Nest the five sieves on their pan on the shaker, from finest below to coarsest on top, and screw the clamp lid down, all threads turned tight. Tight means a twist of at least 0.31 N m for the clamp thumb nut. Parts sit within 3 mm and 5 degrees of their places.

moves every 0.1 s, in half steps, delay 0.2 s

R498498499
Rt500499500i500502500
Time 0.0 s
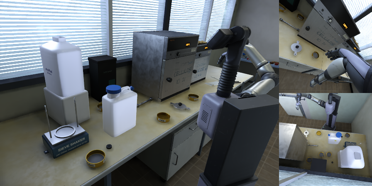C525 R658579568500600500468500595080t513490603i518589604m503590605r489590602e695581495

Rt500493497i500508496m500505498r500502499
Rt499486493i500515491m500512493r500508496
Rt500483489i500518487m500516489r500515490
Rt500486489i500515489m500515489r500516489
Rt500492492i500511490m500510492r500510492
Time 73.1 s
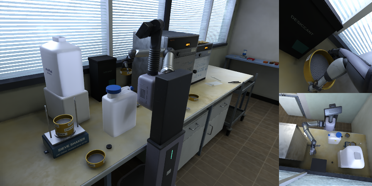C525 R475618632498600503453496588080t513481599i518595601m503595602r490592602e562569599

R506410435499504498500
R505432451e500478482
R503456470t498512504r500493502
R501478484
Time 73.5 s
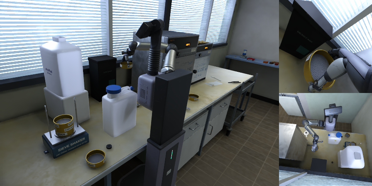C525 R476600619498600503456496590080t513481599i518595601m503595602r490592602e564561593

hold
hold
hold
hold
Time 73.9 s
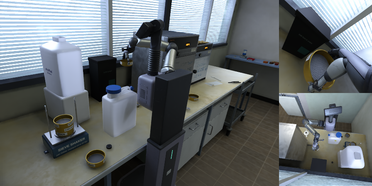C525 R477595616499600503456497590080t513481599i518595601m503595602r489591602e564560592

B500500501
B498502508
B494506521
B489509536
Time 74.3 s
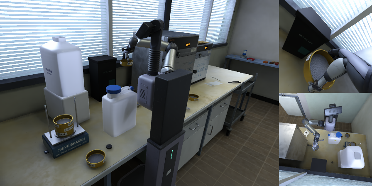C525 R476595615499600503456497590080t513481599i518594601m503595602r489591602e563560592

B485512550
B482515561
B480517568
B478517571
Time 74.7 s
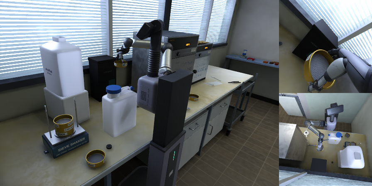C525 R463595601498600503445497584080t513481599i518594601m503595602r489591602e554560589

B478517571
B479516568
B482515562
B485513552
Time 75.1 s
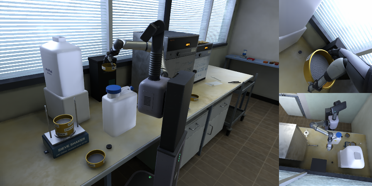C525 R445595572498600502429497570080t513481599i518594601m503595602r489591602e536560580

B489510539
B493506524
B497503510
B496506504
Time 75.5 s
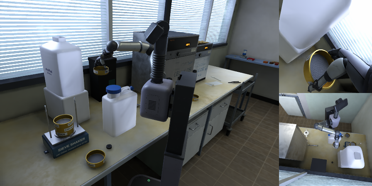C525 R436595551498600502420497560080t513481599i518594601m503595602r489591602e524560571

B491516505
B483528510
B477539515
B472547519
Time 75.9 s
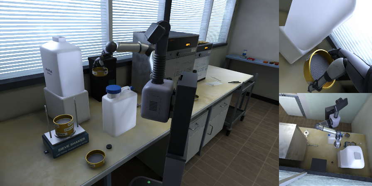C525 R435595546498600501419497558080t513481599i518594601m503595602r489591602e523560567

B469552521
B467554522
B467554522
Rt497512503i498490503m501492502r502493502 B469551521
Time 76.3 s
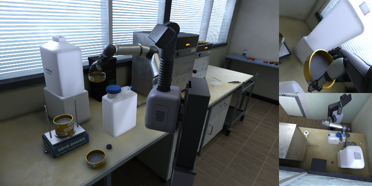C525 R437595514497600502415497553080t513481599i518594601m503595602r489591602e523560544

B472546519
B476539516
B481531513
B488520508
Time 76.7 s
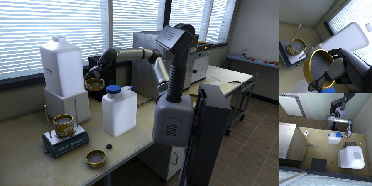C525 R441595483497600502412497548080t513482599i518595601m503595603r490592602e524560518

B495509503
hold
hold
hold
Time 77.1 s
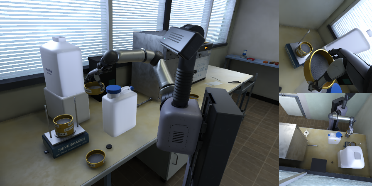C525 R443594473497600502411497546080t513482599i518595601m503595603r490592602e526560506

Ri499488504r501492502
hold
hold
hold
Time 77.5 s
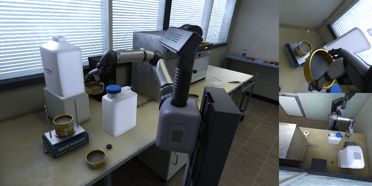C525 R442595474497600501411497546080t513482599i518595601m503595603r490592602e526560507

R487510494
R470526486
R445548478500498500500
R426566474
